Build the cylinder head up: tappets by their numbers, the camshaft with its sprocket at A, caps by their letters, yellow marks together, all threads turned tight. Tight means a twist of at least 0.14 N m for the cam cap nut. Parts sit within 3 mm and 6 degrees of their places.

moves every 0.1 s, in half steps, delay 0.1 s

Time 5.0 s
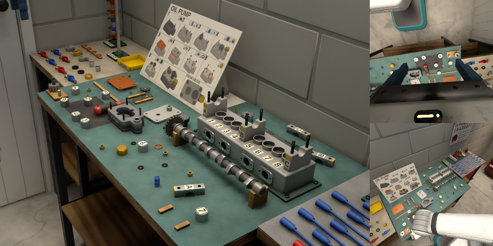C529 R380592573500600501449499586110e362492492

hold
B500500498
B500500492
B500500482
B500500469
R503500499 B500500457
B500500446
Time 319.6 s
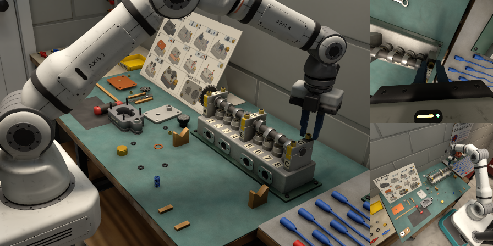C529 R577643493499600501591501458020e493551471

R500498500500378500500
R501500498500378500500
R500500500499378502500
R498500499499378502500
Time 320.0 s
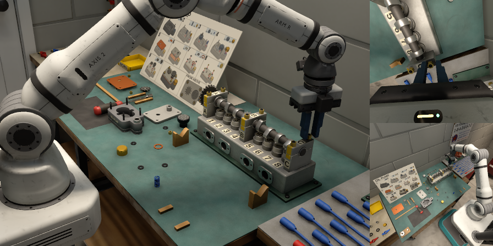C529 R577643492500600500591500542020e493551471

R500500500502378501500
R501500498502378501500
R499498497500378500500
R498500499500378500500
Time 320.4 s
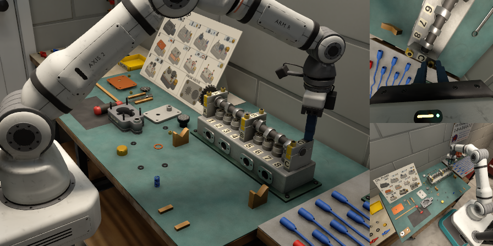C529 R577643492500600500526500597020e493551471

R500500500500378500500
R500500500500378500500
R500500500500378500500
R498500499500378500500
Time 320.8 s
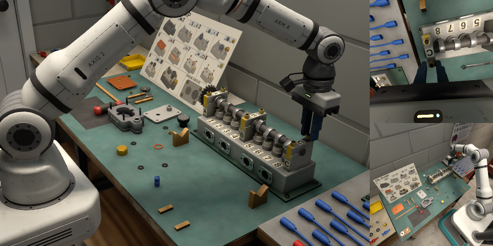C529 R577643492501600500443501582020e493550471

R500500500500378500500
R500500500500378500500
R499498502499378502500
R500498500499378502500
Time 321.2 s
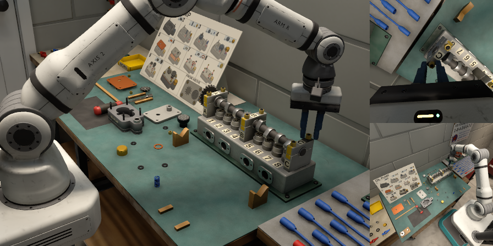C529 R577643492501600501400501509020e493550471

R500500500500378500500
R498502499502378501500
R498500499502404501486
R500500500500450500500
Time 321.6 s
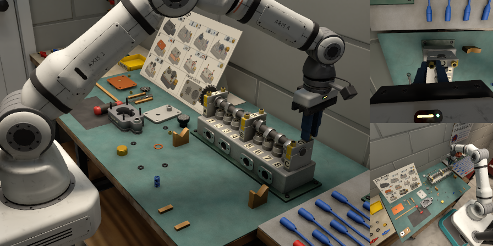C529 R577643492500600501429501430020e493550471

hold
hold
hold
hold
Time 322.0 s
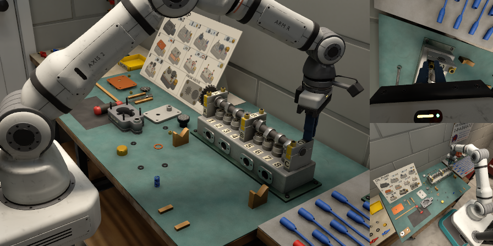C529 R577644492500600501446501416012e493550471

R499498502500526500500
R499498502500572500500
R499498502500608500500
R499498502500620500500
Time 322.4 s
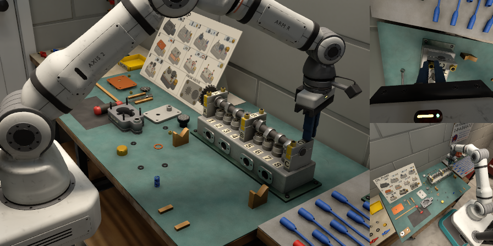C529 R577644492500600501429500430012e493550471

R501498503500622500500
R501498503500624500500
R501498503500624500500
R501498503500624500500
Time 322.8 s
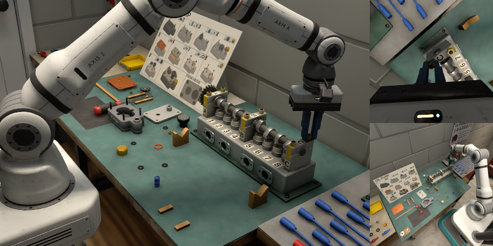C529 R577644492500600501400500508012e493550471

R501498503500624500500
R502498501500624500500
R504498502500622500500
R504498502500622500500
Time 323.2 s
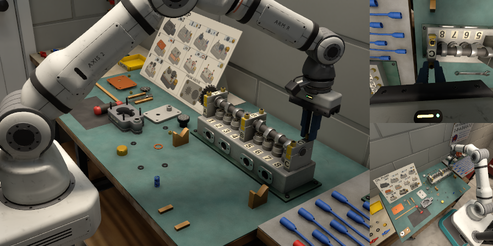C529 R577644492500600500434500575012e493550471

R504498502501624498500
R504498502501624498500
R503498499500624500500
R503498499500624500500
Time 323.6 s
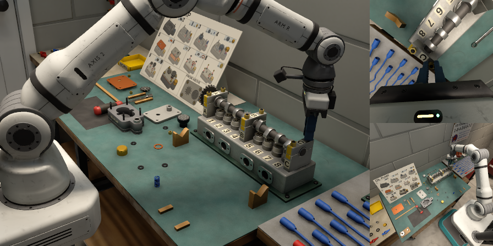C529 R576644492500600501525499597012e493550471

R503498499498624499500
R503498499498624499500
R503498499498624499500
R503498499500622500500
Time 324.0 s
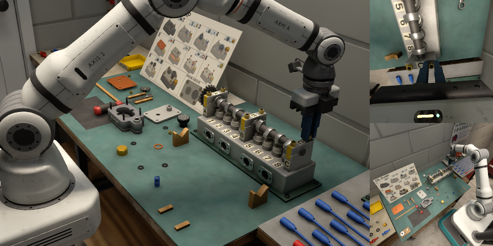C529 R577644493500600501590500543012e493550471

R501498498500622500500
R501498498500624500500
R501498498500624500500
R501498498498622499500
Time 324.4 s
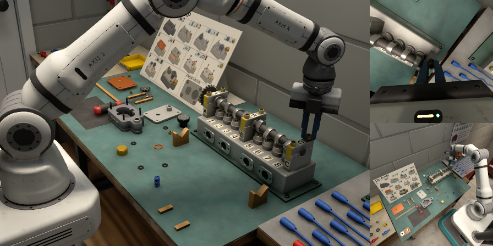C529 R577644493500600501591501458012e493550471

R500498500500596500500
R500498500500550500500
hold
hold
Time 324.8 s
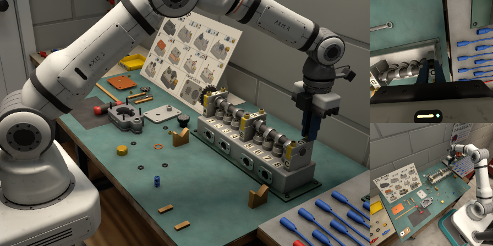C529 R577644492500600501547501412012e493550471

hold
R500498500500500500510
R500498500500500500508
hold
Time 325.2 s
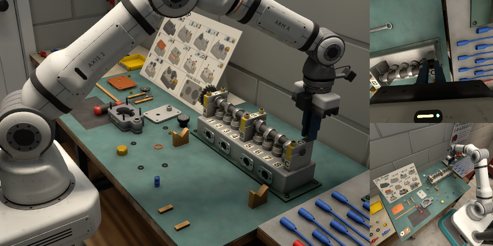C529 R577644493500600501546501411017e493550471

hold
R498500499500474500500
R498500499500428500500
R498500499499392502500
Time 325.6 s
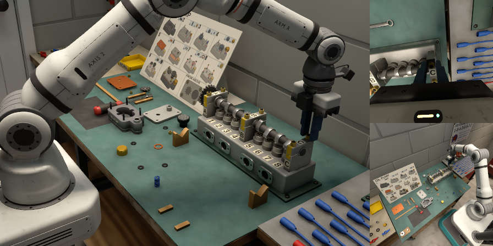C529 R577644492500600501552501414020e493550471

R500500500499380502500
R500500500500378500500
R500500500502378501500
R498500499501378503500
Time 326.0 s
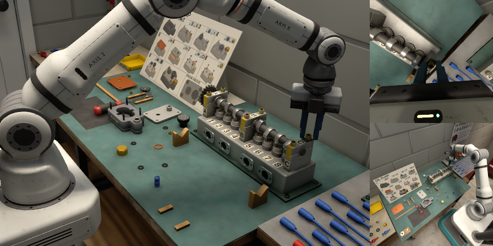C529 R577644492500600500599500489020e493551471

R500500500499378502500
R500500500500378500500
R500498500500378500500
R501498498500378500500
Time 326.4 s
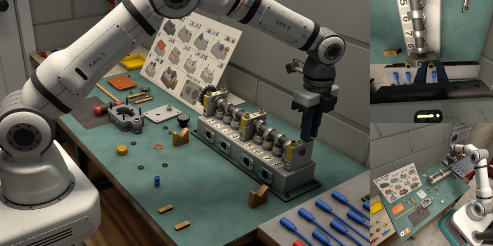C529 R577644493499600500572501569020e493551472

R501500498500378500500
R498500499502378501500
R498500499501378503500
R500498500500378500500
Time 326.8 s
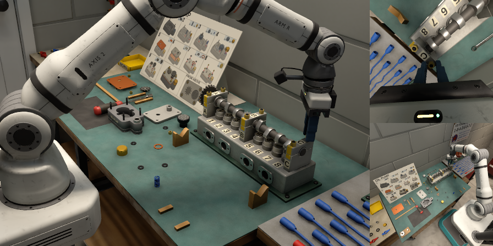C529 R577644492500600500494500600020e493550471

R500500500500378500500
R500500500500378500500
R500500500500378500500
R500500500500376500500
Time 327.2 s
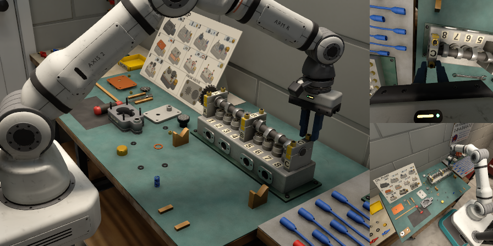C529 R577644492501600500420501559020e493550471

R500498500500376500500
R500498500500378500500
R500500500502378501500
R500500500502378501500
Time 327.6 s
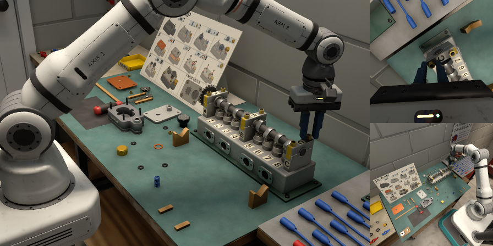C529 R577644492501600500403501476020e493550471

R500500500500378500500
R500498500500404500486
R499498502500450500500
R500500500
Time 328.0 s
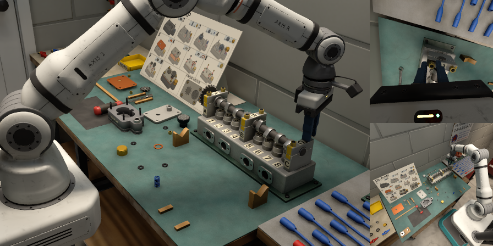C529 R577643492500600501445501416017e493550471

hold
hold
hold
R499500502500526500500
R499500502500572500500
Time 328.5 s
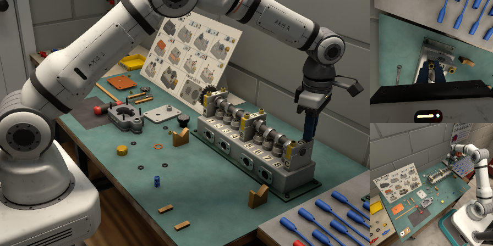C529 R577643492500600501447501415012e493550471

R499502502500608500500
R499502502500622500500
R501502503500624500500
R501502503500624500500
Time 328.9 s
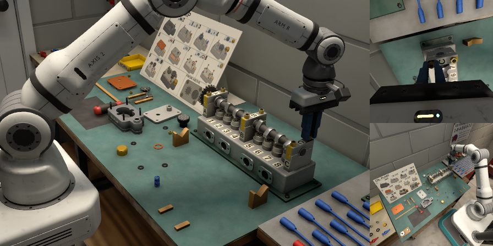C529 R577644492500600501406501465012e493550471

R501502503500624500500
R501500503500624500500
R502500501502624501500
R502500501502624501500
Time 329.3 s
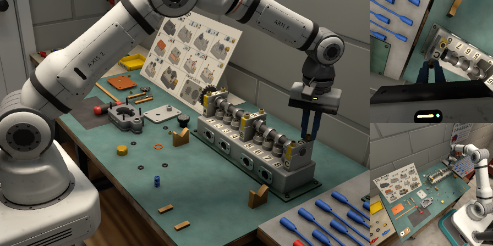C529 R577644492500600500413500549012e493550471

R502500501500624500500
R502500501500624500500
R502500501500624500500
R502500501500624500500
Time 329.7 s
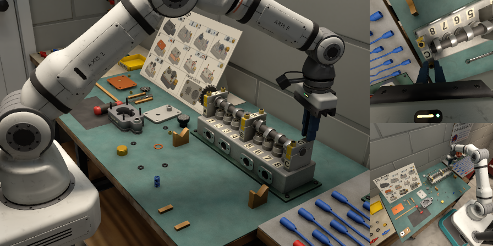C529 R577644492500600501481499598012e493550471

R502500501500624500500
R503500499500624500500
R503500499500624500500
R503500499500624500500
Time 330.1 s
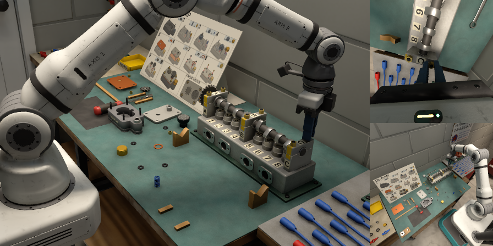C529 R577644492500600501564499577012e493550471

R503500499500624500500
R503502499500622500500
R501500498500622500500
R501500498500624500500
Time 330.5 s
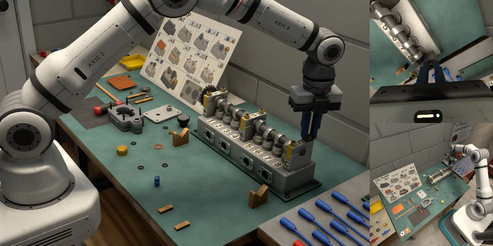C529 R577644493500600501600500501012e493550471

R501500498499624502500
R500500500499622502500
R500500500500596500500
R500500500500550500500
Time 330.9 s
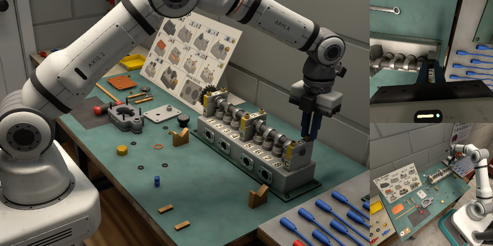C529 R577644492500600501564501424012e493550471

hold
hold
R500500500500500500510
R500500500500500500508
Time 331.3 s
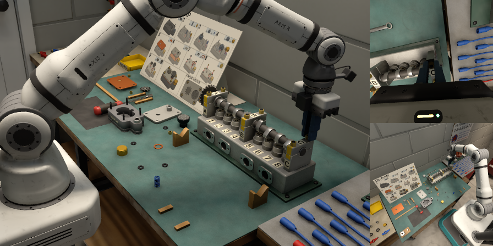C529 R577644492500600501546501411012e493550471

hold
hold
R500500500500492500500
R500500500500452500500
